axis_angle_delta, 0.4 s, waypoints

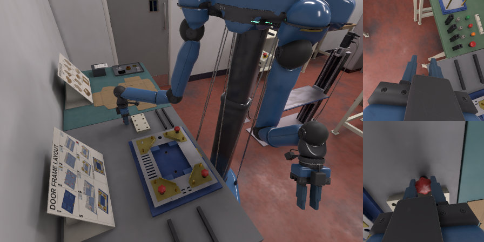R 280 -560 34, 0 0 -100, -50 -86 0, 33. L 395 446 285, 48 33 -81, 57 -82 0, 30. Base. Camera 874 281 861, -64 -43 -64, -58 81 3

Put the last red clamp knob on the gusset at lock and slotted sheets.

right position: 0.8 2.0 7.1; gripper: 2.3
left position: 0.0 0.0 0.0
base: 0.0 0.0 0.0
